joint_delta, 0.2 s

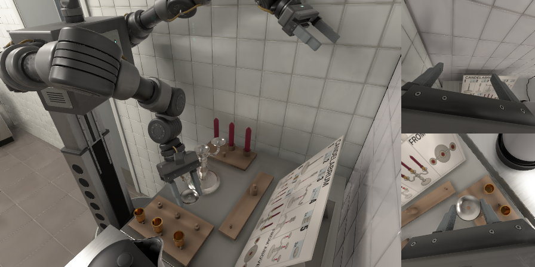R joints 103 22 -131 112 -68 -25 37, 544 -281 1001, 38 -29 -88, -62 -79 0, 54. L joints 116 -22 132 31 47 3 46, 845 4 1371, 75 -40 -53, -46 -89 2, 110. Torso joints 855. Camera 742 -690 1507, -29 79 -54, 95 31 -5

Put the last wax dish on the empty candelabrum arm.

R537566542636518441320495 L499500500498499501501500
